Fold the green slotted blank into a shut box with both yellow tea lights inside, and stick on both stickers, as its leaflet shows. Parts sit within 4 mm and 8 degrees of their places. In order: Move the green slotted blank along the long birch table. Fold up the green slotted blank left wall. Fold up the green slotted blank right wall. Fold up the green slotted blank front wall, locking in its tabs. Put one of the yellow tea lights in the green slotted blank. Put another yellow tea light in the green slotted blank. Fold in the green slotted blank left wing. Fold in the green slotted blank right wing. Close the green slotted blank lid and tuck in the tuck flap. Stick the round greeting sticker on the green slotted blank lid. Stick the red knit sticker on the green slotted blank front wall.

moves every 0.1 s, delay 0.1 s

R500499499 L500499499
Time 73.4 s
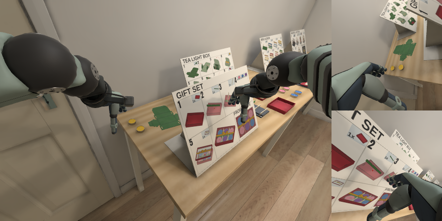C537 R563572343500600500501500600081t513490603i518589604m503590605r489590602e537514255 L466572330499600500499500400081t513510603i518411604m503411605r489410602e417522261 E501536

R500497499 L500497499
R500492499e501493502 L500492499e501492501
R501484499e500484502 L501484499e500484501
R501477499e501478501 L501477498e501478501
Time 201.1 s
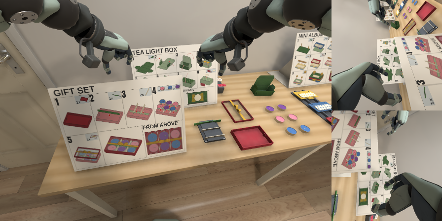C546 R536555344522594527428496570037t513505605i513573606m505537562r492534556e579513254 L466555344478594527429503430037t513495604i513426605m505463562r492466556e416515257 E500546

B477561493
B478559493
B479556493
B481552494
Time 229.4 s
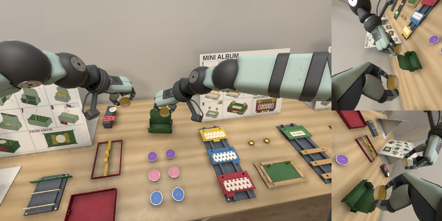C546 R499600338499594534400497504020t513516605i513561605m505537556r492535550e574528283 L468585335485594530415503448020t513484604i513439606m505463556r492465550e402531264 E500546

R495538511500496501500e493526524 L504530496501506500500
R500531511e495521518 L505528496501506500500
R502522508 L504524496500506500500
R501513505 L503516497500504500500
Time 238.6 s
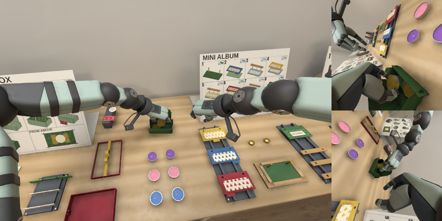C546 R534602333511594532409497541017t512519605i513560606m505536562r492534555e598527264 L497622344506594534400504507020t513484604i513439606m505463556r492465550e420547292 E500546

R499499499 L500510500
L500508499
L500506499
L500503499
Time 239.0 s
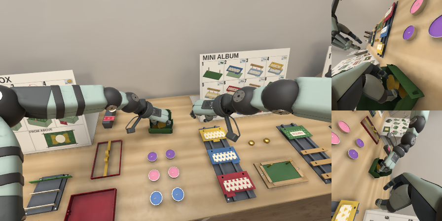C546 R534602333511594532409497541017t512519605i513560606m505536562r492534555e598527264 L497626344506594534400504507020t513484604i513439606m505463556r492465550e420549293 E500546

L500501499
hold
hold
Lt499496500i500504499
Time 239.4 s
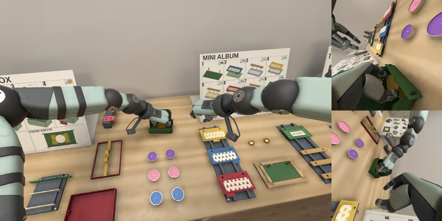C546 R534602333511594532409497541017t512519605i513560606m505536562r492534555e598527264 L497627344506594534400504507020t513484604i513439606m505463556r492465550e421549294 E500546

Lt500499500i500501500
Lt500501500i500499500
hold
Lt500501500i500499500
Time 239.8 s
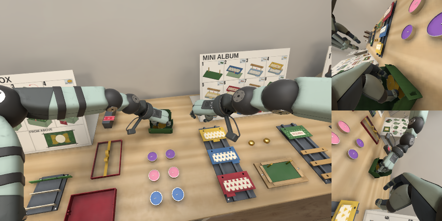C546 R534602333511594532409497541017t512519605i513560606m505536562r492534555e598527264 L497627344506594534400504507022t513485604i513438606m505463556r492465550e421549294 E500546

Lt500501500i500499500
Lt500503500i500497500
hold
Lt500502500i500497500m500500502r500501502
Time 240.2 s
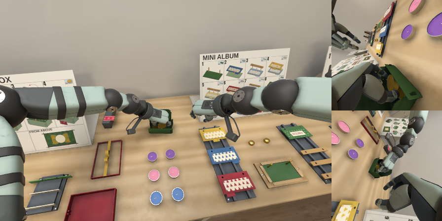C546 R534602333511594532409497541017t512519605i513560606m505536562r492534555e598527264 L497627344506594534400504507025t512487604i513435606m505463556r492465550e421549294 E500546

Lm500500504r500501504
Lm500500505r500501504
Lr500500503
Lm500500502r500500502
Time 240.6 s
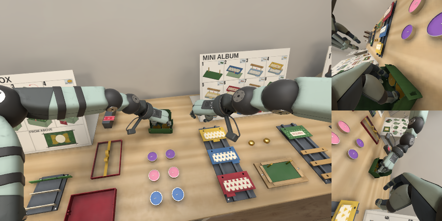C546 R534602333511594532409497541017t512519605i513560606m505536562r492534555e598527264 L497627344506594534400504507027t512488604i512434606m505463561r492466554e421549294 E500546

Lm500500501
Lm500500501r500500501
Lt500498500i500502500
L501499499t500495500i500505500
L503499499i500505500
L504499499t500495500i500506500
L504500499t500496500i500506500
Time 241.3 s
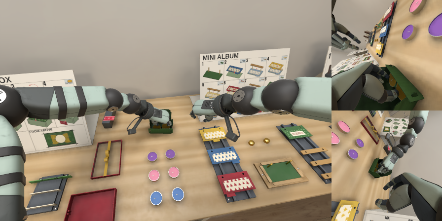C546 R534602333511594532409497541017t512519605i513560606m505536562r492534555e598527264 L499627344506594534400504507020t513483604i513438606m505464562r492466555e421549294 E500546

L503500499t500496500
L503499499t500496500
Li500505499
L500498498t501491498i502511497m500500498r500500499
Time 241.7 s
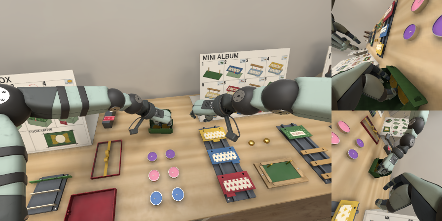C546 R534602333511594532409497541017t512519605i513560606m505536562r492534555e598527264 L500627344506594534400504507013t513479604i513443606m505464562r492466555e422549294 E500546

L499491498t500499500i500500499m500500501r500500501
L499482497i500497500m500500501
L498474495m500500501r500500501e495489493
L496471493i499497501e493488491
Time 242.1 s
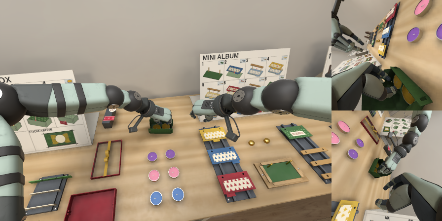C546 R534602333511594532409497541017t512519605i513560606m505536562r492534555e598527264 L499621343506594534400504507011t513477604i513444605m505464563r492466556e421546292 E500546

L494471492e493487489
L494475492e494488490
L496482495e496492493
L498489497e499496497
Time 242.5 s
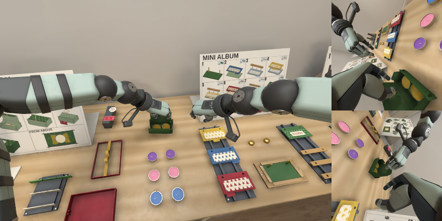C546 R534602333511594532409497541017t512519605i513560606m505536562r492534555e598527264 L498610341506594534400504507012t513478604i513443605m505463562r492466556e418541288 E500546

L499495498
hold
hold
R494502500496509508500t500499500i500501500 L494501498495488494500t500502500i500499500
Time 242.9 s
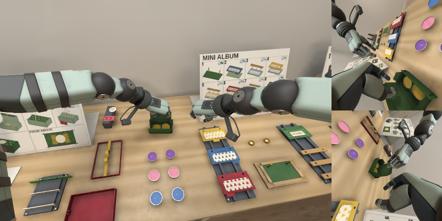C546 R534602333511594532409497541017t512519605i513560606m505536562r492534555e598527264 L497609341506594534400504507012t513478604i513443605m505463562r492466556e418540287 E500546

R489505501493519515500t500496500i500505500 L489502497489475488500t500505500i500495500
R486508502491523518500t500492500i500508500 L486502497486469485500t500508500i500492500
R486507502491523518500t500489500i499510500 L486502497486470484500t500511500i500489500
R487507502491523518500t500489500i499510500 L487501497486470484500t500512500i500489500
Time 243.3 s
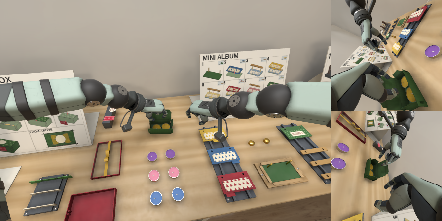C546 R529605334496598520427484567027t512512605i513567606m505536562r492534555e598530268 L493610339514597520408520467023t513485605i513436605m505463562r492466556e408545284 E500546

R488507501491523518500i500507500 L487502496486469485500t500510500i500491500
R487507501491523519500 L487502496486469485500i500494500e481513491
R487508501491523519500 L486503496486470485500
R487508501490523518500 L486502496486470484500
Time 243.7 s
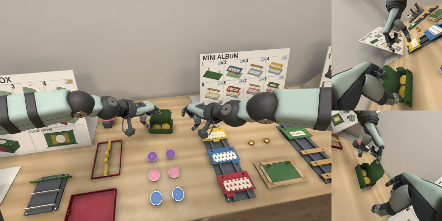C546 R523608335475596511459479589037t512505605i513573606m505536562r492534555e596532273 L488611338529595510438526426036t513494605i513427605m505463562r492466556e400550280 E500546

R488508501490523518500 L487502496486469484500
R488509501491523518500 L487503495486469485500
R488511500491523518500e488508517 L487504495486469485500
R488514500492521516500 L488508495486470485500
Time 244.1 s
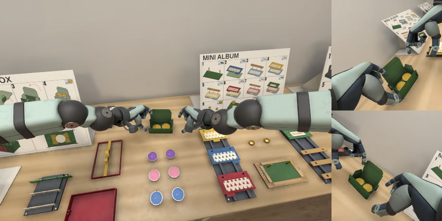C546 R517612335455589510495487599038t512505605i513573606m505536562r492534555e592534279 L483612336545589508482518403037t513495605i513426605m505463562r492466556e397552278 E500546

R489517500493518514500 L489512496487472486500
R492518500496511509500 L494517497492481491500
R497518499 L499520498496492496500
R500513499500501501500 L502516499499498499500
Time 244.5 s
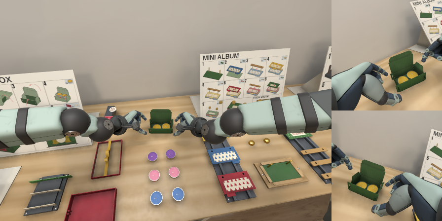C546 R513619336445583513514494599038t512505605i513573606m505536562r492534555e587538285 L480619335555583511511506401037t513495605i513426605m505463562r492466556e398553279 E500546

R500507499 L501509499
hold
hold
hold
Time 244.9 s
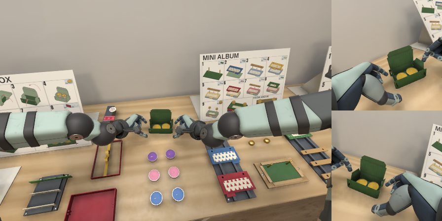C546 R513621336445583513514494599038t512505605i513573606m505536562r492534555e587539286 L480621335555583511512506401037t513495605i513426605m505463562r492466556e398555280 E500546

hold
hold
hold
L501499499
R501499499
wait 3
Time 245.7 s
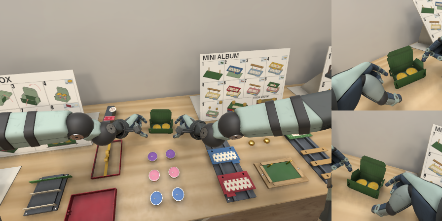C546 R513621336445583513514494599038t512505605i513573606m505536562r492534555e587539286 L480621335555583511512506401037t513495605i513426605m505463562r492466556e398554280 E500546

R499501499 L502501499
R498502498 L504503499
R497503498 L505504498
R497503498 L505503498
R496500499 L505500498
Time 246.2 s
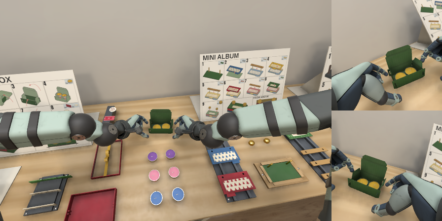C546 R512622335445583513514494599038t512505605i513573606m505536562r492534555e586540287 L482623335555583511512506401037t513495605i513426605m505463562r492466556e400555282 E500546

R494496499 L506498499
R494496499 L506497499
R494497499 L506498499e504503505
R495498499 L505498499e503503504
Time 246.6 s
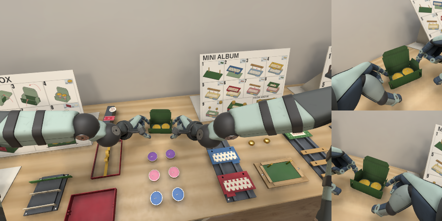C546 R510622335445583513514494599038t512505605i513574606m505536562r492534555e583538288 L484622335555583511511506401037t513495605i512426605m505463562r492466556e402554284 E500546

R495499499 L505500499e504501504
R495500499 L506500499
R495501499 L506501499
R495502499 L506502499
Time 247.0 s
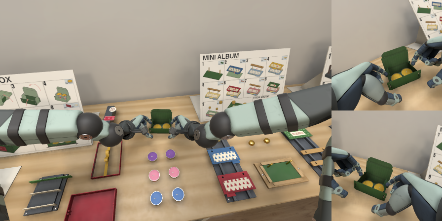C546 R508622335445583513514494599038t512505605i512574606m505536562r492534555e580538289 L486622335555583511512506401037t513495605i512426605m505463562r492466556e404554285 E500546

R496503499 L505503499
R496504499i500499499 L504504499i501501500
R497505499 L504506498
hold
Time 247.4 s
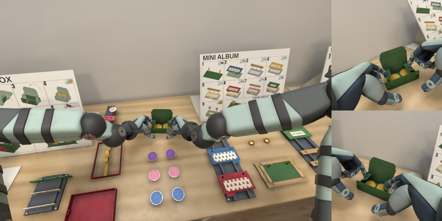C546 R506623336445583513514494599038t512505605i513574605m505536562r492534555e579539290 L488623335555583512512507401038t513495604i513425605m505463562r492466556e405555287 E500546

Li500502500
R502497500 L500500499
R503493499 L498494499i499502500
R505490498i500501501 L495490499
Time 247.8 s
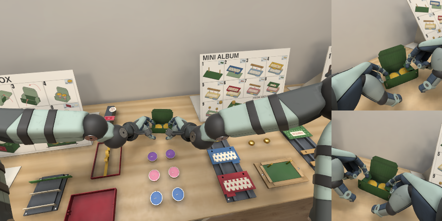C546 R506623335445583513514494599037t512505605i513573605m505536562r492534555e579538289 L488624335555583511511506401037t513495604i513427605m505463562r492466556e405554286 E500546

R507489498 L493489498
R510489499 L491489499i500499500
R510488499 L490490500500500499500
R508477499 L490493503499501498500
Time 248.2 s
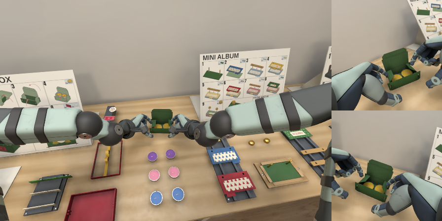C546 R510619335445583513514494599038t512505605i513574606m505536562r492534555e583536286 L485620335555583511512506401037t513495604i513427605m505463562r492466556e401553282 E500546

R504465501502497500500 L491495506499503496500
R498465507507488501500 L492495508499504495500
R493474513513478502500 L492496508499504495500
R491484518516473502500 L493496509499503496500
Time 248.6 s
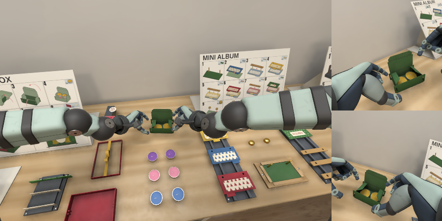C546 R510606337443581512503488599038t512505605i513574606m505536562r492534555e592535280 L482617338560580508508504400037t513495605i513427605m505464562r492466556e396556279 E500546

R490490520518471502500 L493496509499503496500
R489492519519470503500 L492495508499504495500
R489492518520470503500 L491495508499504495500
R489493517518472502500 L492496507499503495500
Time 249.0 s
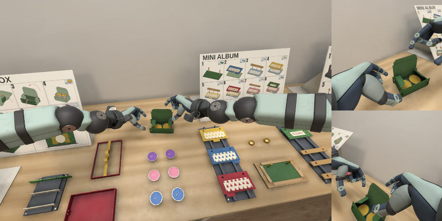C546 R505602345436577507464463586038t512505605i513574606m505536562r492534555e597547284 L478616341565576503503502400037t513495605i513427605m505464562r492466556e392559275 E500546

R490494515516475502500 L494497506499503496500
R493495510511483502500 L496497504499502497500
R496497505506491501500 L498497502
R498498500502496501500
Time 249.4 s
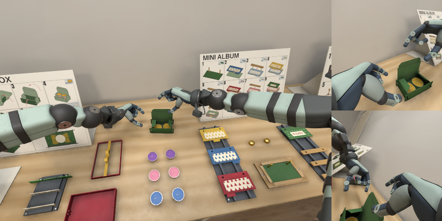C546 R502600351433575502442447562038t512505605i513574606m505536562r492534555e594552289 L476615343569572500499500400037t513495605i513427605m505463562r492466556e391560274 E500546

L500499499
hold
hold
hold
Lt500502500i501497500m500500503
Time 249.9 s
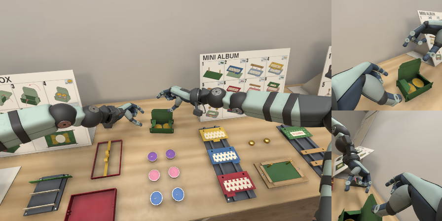C546 R501600351433574501441446560038t512505605i513574606m505536562r492534555e594553289 L476615344569572500499500400037t513495605i513427605m505464562r492466556e391560274 E500546

Lt500507501i503492501m499496519
Lt500512500i505487500m499478537
Lt500513499i505488499m500456539
Lt500509498i505492498m501455525
Li503497499
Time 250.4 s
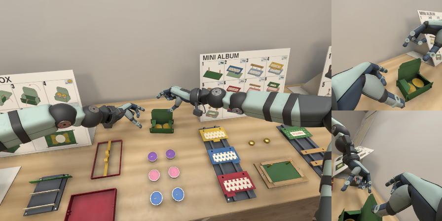C546 R502600351433574501441446560038t512505605i513574606m505536562r492534555e594553289 L476615344569572500499500400069t512507604i518413605m504437603r492466556e391560274 E500546

Lm501482500
hold
hold
hold
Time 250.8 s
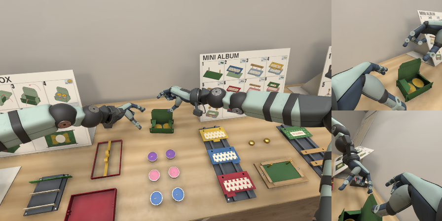C546 R502600351433574501441446560038t512505605i513574606m505536562r492534555e594553289 L476615344569572500499500400081t512510603i520413605m506411606r492466556e391560274 E500546

hold
Rt514506501i501507499m500500505r500500501
Rt537527495i503524493m499509526r500499513
Rt547548481i506535486m498545543r497521540
Rt534563466i507537479m498582526r494564540
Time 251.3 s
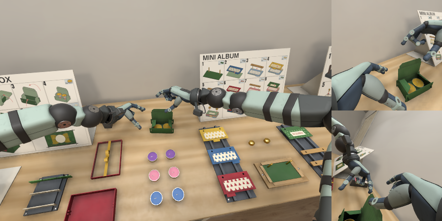C546 R502600351433574501441446560032t545525602i515594600m504544588r492533570e594553289 L476615344569572500499500400081t512510603i520413605m506410605r492466556e391560274 E500546

Rt503561461i507523485m500584498r494583517
Rt489541472r496568493
Rt485522485i503505494m501513492
Rt494505497i502500500m500494504r500509493
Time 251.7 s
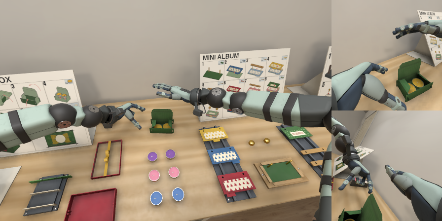C546 R501600351433574501441446560025t552584564i522617585m504625589r485615588e594553289 L476615344569572500499500400081t512510603i520413605m506410605r492466556e391560274 E500546

Rt495496507i502492507m500457518r501482510
Rt491488513i502480515m500421497r504436509
Rt483483514i501477516m501421464r506416477
Rt482486511m501448451r505436454
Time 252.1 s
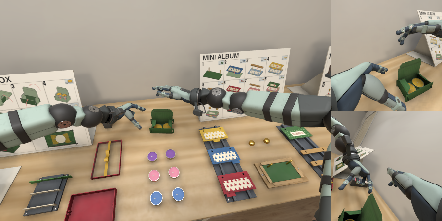C546 R501600351433574501441446560000t541576575i524602597m504549593r489559598e594553289 L476615344569572500499500400081t512510603i520413605m506410605r492466556e391560274 E500546

Rt486491505m501484464r503473452
Rt494498499i500496502
Rt497498499m500500494
R501500498500501498500t500498500m500501495 L502500499t500495501i500501500m500502500
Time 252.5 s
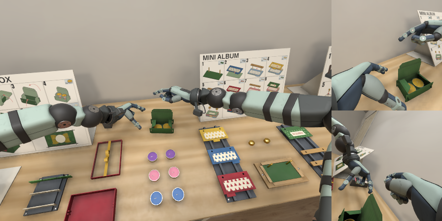C546 R502600351433574501441446560000t528568578i524593602m505533557r492532550e594553289 L476615344569572500499500400081t512510603i520413605m506410605r492466556e391560274 E500546

R504503488498507490500r500500499e502485492 L509506500500501500500t500491501i500505500m500505500
R508506478496513482500t500498501 L516512500i500507500m500508500
R511508472495516477500 L518515499500501500500t500494500i500506499m500510500
R512509471495517476500 L516513499t500496500m500505500
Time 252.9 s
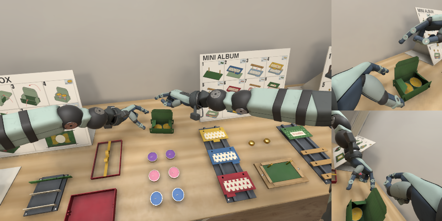C546 R505603344451587506441462572000t528566579i524593602m505534553r492532549e593542283 L481619344569572499498500400069t513501604i520422606m505418605r492466556e394561279 E500546

R512510472495517476500 L514513500i500499499m500504500
R511510473495517476500 L512512500t500497500i500499500m500501500
R511510474495517476500 L510511499t500499500m500502500
R510509476496516477500 L509509499i500501500
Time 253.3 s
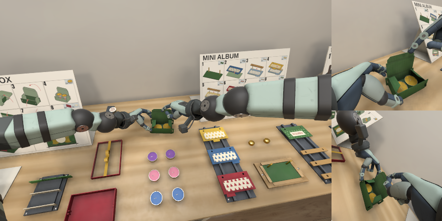C546 R510607333484599507453487587000t528565580i524593602m505534553r492532549e580524276 L486624344569572498498500400064t513498604i520422605m505421605r492466556e398563283 E500546

R507506484497510486500 L508508499t500501500
L508507499
R502500499499501499500 L507505499
hold
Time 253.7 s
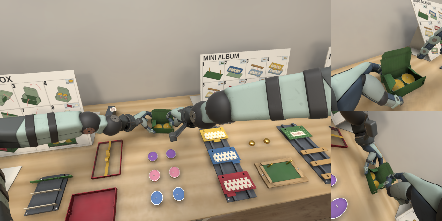C546 R513609329498600505460495591000t528565580i524593602m505534553r492532549e571519274 L489627344569572498498500400064t513499604i520422605m505422605r492466556e400565286 E500546

R500499499
hold
hold
hold
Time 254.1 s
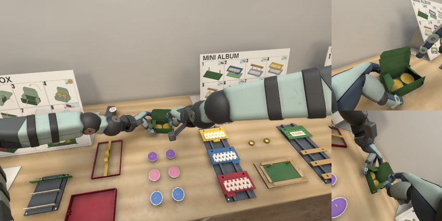C546 R512609329498600504460495591000t528565580i524593602m505534553r492532549e571519274 L489627344569572499498500400064t513499604i520423605m505422605r492466556e400565286 E500546

Lt500496500i500503500m500503500
Lt500493500i500507500m500507500
Lt500489500i500510500m500510500
Lt500488500i500511500m500511500
Lt500489500i500511500m500511500
Lt500495500i500501500m500501499r500500499
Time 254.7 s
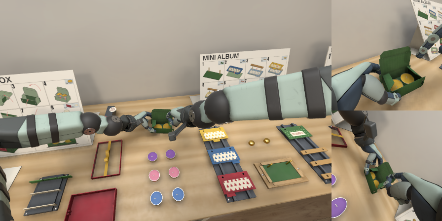C546 R512609329498600504460495591000t528565580i524593602m505534553r492532549e571519274 L489627344569572499498500400048t513492605i520431606m505431606r492466556e400565286 E500546

Lt501488499i500502500m500502499r500500497
Lt501482498i499504499m500504498
Lt501484498
Lt501484498i499509499m499509498r500500498
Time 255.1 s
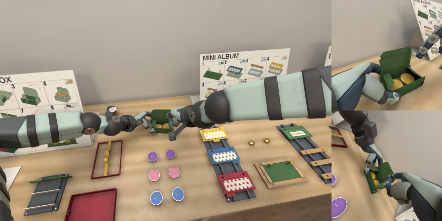C546 R512609329498600504460495591000t528565580i524593602m505534553r492532549e571519274 L489627344569572499498500400047t513490605i520430605m506430605r492466553e400565286 E500546

Li500510499m499510498r500500498
Lr500500498
Lr500500498
R495504499501505500500
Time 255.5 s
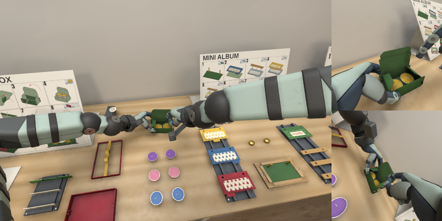C546 R512609329498600504460495591000t528565580i524593602m505534553r492532549e571519274 L489627344569572499498500400047t513490605i520431605m505431605r492466551e400565286 E500546

R484513499503514501500 Lt501484498r500500498
R474519499505521501500
R471521499506523501500 Lm500509499r500499498
R475522498505521502500
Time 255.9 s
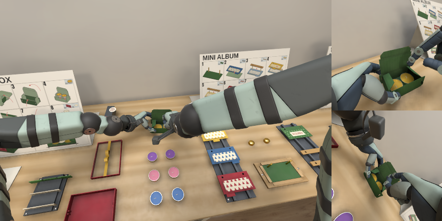C546 R504616330499599511485490598000t528565580i524593602m505534553r492532549e549520278 L489628344569572499498500400047t513490605i520431605m505431605r492466549e401565286 E500546

R484524498503515502500
R492524499502508501500
R498524499 Li499509499r500499499
R500519499
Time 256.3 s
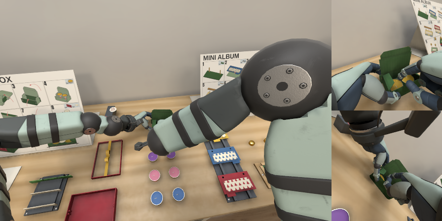C546 R499626330500599514499486599000t528565580i524593602m505534553r492532549e534527281 L490628344569572499498500400047t513490605i520431605m505431605r492465548e401565286 E500546

R501512499
R501506499e501508507
R501504499e504508509
R501503500e505508509
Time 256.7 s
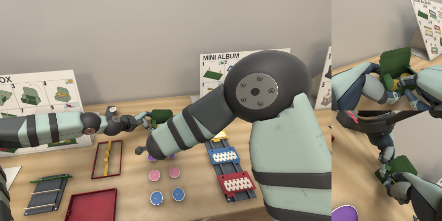C546 R499630330500599514499486599000t528565580i524593602m505534553r492532549e534530284 L489627344569572499498500400047t513490605i520431605m505431605r492464547e401565286 E500546

R500502501e505507508
R499501501e504506506
R499501501
R500499501
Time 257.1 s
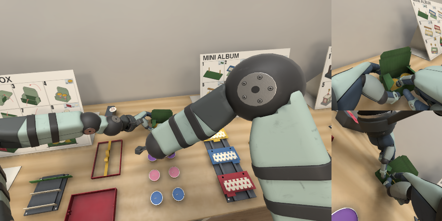C546 R498630331500599515499485599000t528565580i524594602m505534553r492532549e535532286 L489627344569572499498500400047t513490605i520431605m505431605r492464547e401565286 E500546

R500496500i500499500
R501490500
R501483499i500499500
R501478499
